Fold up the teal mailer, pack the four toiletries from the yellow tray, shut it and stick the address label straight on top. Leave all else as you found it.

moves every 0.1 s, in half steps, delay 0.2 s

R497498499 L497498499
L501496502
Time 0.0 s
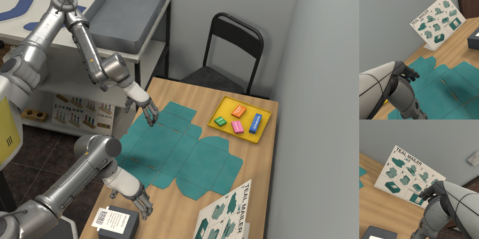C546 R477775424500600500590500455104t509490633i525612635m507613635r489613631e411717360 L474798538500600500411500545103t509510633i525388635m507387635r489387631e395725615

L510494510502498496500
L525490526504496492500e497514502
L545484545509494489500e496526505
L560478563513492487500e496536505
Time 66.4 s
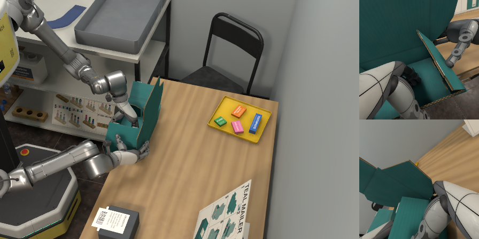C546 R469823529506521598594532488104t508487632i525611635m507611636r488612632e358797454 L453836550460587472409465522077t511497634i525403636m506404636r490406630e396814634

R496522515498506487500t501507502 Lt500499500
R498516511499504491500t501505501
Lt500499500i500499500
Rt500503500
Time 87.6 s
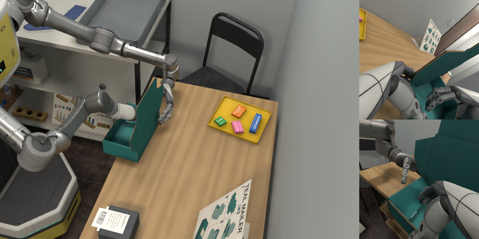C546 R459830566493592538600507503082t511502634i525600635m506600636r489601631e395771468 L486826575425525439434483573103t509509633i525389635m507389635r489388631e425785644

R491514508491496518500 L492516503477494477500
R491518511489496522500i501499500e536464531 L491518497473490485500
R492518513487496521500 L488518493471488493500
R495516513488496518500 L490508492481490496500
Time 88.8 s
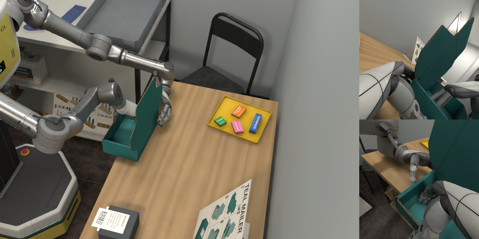C546 R458836573473593525596526505080t510501634i521594636m506600636r489601631e405764482 L485832573434522428429514569103t508516631i525389635m507389635r489388631e422791640

R507494524505494497500i507511499 L490500482t502484505
R500502514508496502500i508512499 L492500488t502482506
R493508507513500505500i508512498 L496498498t503481506
R485514503516500509500t500502500i507512498e492512491 L499496503497494502500t503480506
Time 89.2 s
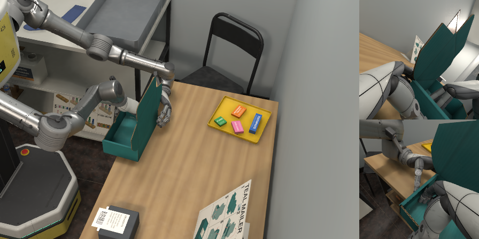C546 R460836577474593526596526506081t511501634i522596636m506600636r489601631e406764484 L484832573433523429430514570103t508516631i525389635m507389635r489388631e422791639

R484518501514500510500i508510498 L502496506498494504500t503480505
R487516502510500508500t500501500i508508499 L506490505509498503500t503481505
Rt500499500 L514486503522502504500t503482504
Ri506506499r497497502 L515480497528504512500
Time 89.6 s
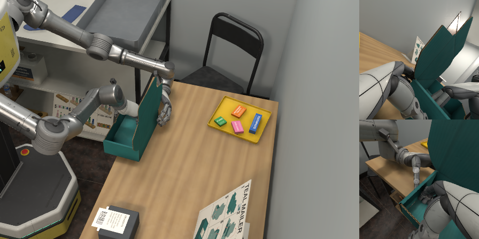C546 R458836576472590534596528506082t511503634i525602635m506600636r491603630e404766481 L485831575434523429429511570102t509507634i525389635m507389635r489388631e423790641

R490516507i506505499 L514478495526502521500t501491502
Rr497496502 L511476495524500525500t501495501
Rr496496503 L510474493522498526500t500498501
Ri506505500 L508478487518490526500t500499500e508486509
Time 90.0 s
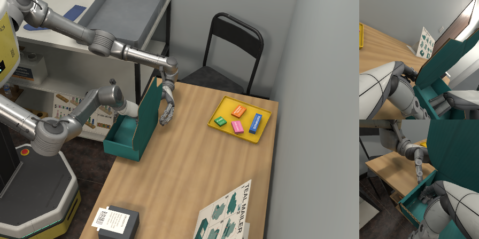C546 R458837576472590534596527506083t511502634i525601635m506600636r491602630e404766481 L488828575428527436432489572094t510500636i525389635m507389635r489388631e426785641

Rr495496503 L508482480512484521500t500501500
Ri505504500r495496502 L504494481500482510500t499504499
Ri505504499r495496502 L502504484489482495500t499507498
Rr494496502 L498512487484488484500t499507498
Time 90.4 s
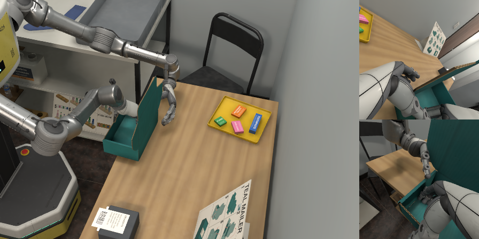C546 R458836576472590534596527506083t511502634i526601636m506600636r491601631e404766481 L490825572431521431428474565096t510502635i525389635m507389635r489388631e425785645

Ri505504499 L497518492483496482500t499506498
Rr493496502 L495518496489498488500t499504499
Ri504503499r493495501
Rr493494501 L494520502498500494500
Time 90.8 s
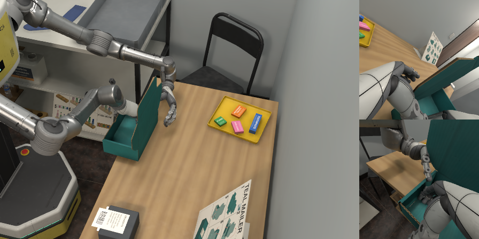C546 R458836576472590534596527507083t511502634i525602635m506600636r491602632e404766481 L491825570436520426423487562103t509509633i525389635m507389635r489388631e423789644

Ri504503499r493494501 Lt500502499
hold
R491516501i505502500r493494502 L492516503
R486506493501500504500 L489504512503498501500
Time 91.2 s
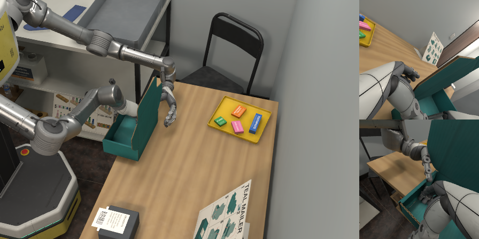C546 R458836577472590534596527507083t511502634i525601635m506600636r490602631e404767481 L491825570436520425423485562103t509510633i525389635m507389635r489388631e423789644

R478492481497502499500t500501500i503499501m500499500r495495501 L484490523511496509500t500501500r500501500
R474484472495506496500t500503500i499496500r500498500 L490480543508494504500
R475476466494510492500t500508501i496493501m500498500r504498499 L499476563501494494500t500500501i500501501m500502500r500502500
R475480466493512493500t500513500i497491500m500497499r503499499 L505478574502492484500t500497501
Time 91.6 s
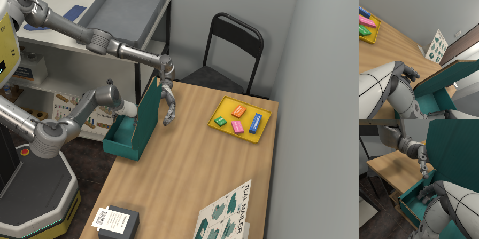C546 R455835573476591533597524505081t511503634i528600635m506600636r485597632e402767477 L490824574437521425422477559103t509511633i525389635m507389635r489388631e419791653

R479488469493512493500t500499500i499499500m500499500r501500500 L507478578507490478500t501496501i500503501m500501500
R481494469490512492500t500499500i500498500m500497500r500498500 L509478574515490475500t500498500i500502500r500502500e477488566
R480494470490512492500t500500499i500497500m500495500r500496500 L506476566519488475500t500496501i500503501m500502500r500504500e480482570
R480494470490512492500t500503500r500495500 L507474556522488475500t500499500i500499500m500501500r500501500
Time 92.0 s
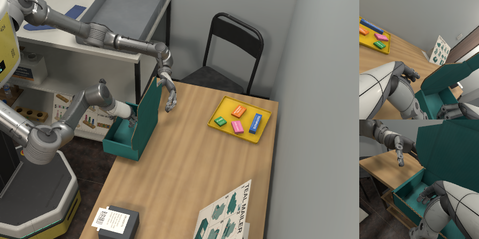C546 R452832566485594529598518494073t512508634i525595636m506598635r488596632e399767471 L492820591446534423416485552099t509507634i525392636m507390635r489390631e413790667

R481494472490512492500t501503500i500496500m500495500r500495500 L509476552523488477500t501496500i500503500m500504500r500503500
R481494472490514492500t501504500i500495500m500495500r500495500e494500492 L514480546524486479500i500502500m500505500r500504500
R483494471490514492500m500495500r500495500e495498489 L520486540525486480500t501497500i500502499r500505500
R483494471490512492500t501504500i500495500m501495500r500495500e494502492 L523488530526488482500t501496500i500502499m500505500r500505500
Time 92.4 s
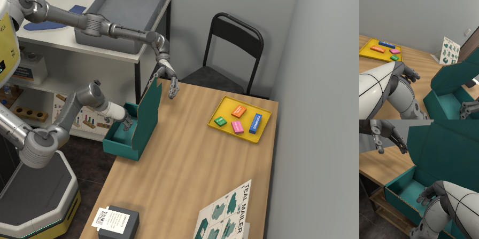C546 R448831560493597523598511484063t512512634i525589636m506591635r488589631e397768469 L495817602461555426409491541092t510503634i525394636m507394635r489394631e408785680

R481496472490512492500t501504500i500495500m501495500r500495500e494506495 L527490525528488484500t501496500i500503499m500505500r500505500
R482496474492512491500t501504500i500495500m500495500r500495500e495504496 L527490522527488486500t501496500i500504500m500505500r500505500
R484496477493510493500t501504500i500495500m500495500r500495500 L526492521527488486500t501496500i500505500m500505500r500505500
R488498482494506495500t501504500i500495500m500495500r500495500 L526492521529488485500t501496500i500506500m500505500r500504500
